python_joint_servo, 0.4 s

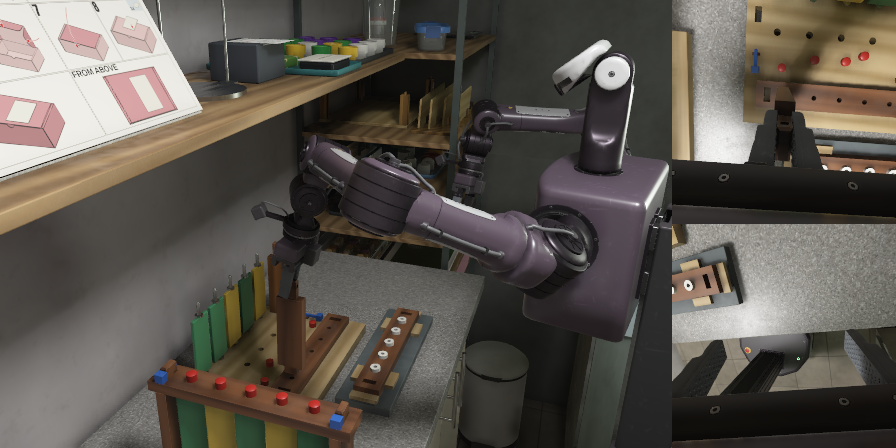R joints 143 74 -137 107 -79 27 115, 440 -344 232, 5 29 -96, 11 -95 -29, 110. L joints 129 47 -123 100 -76 12 -28, 545 271 261, 23 6 -97, 21 -98 -1, 12. Torso joints 838. Base. Camera -130 1121 828, 51 -78 -37, -84 -55 0
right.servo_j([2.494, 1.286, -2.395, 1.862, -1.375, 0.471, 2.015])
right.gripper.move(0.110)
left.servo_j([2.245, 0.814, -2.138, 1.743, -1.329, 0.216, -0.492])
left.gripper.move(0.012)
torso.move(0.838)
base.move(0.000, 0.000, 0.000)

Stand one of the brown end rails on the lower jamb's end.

right.servo_j([2.492, 1.286, -2.396, 1.862, -1.372, 0.469, 2.014])
left.servo_j([2.367, 0.827, -2.134, 2.113, -1.322, 0.238, -0.156])
left.gripper.move(0.000)
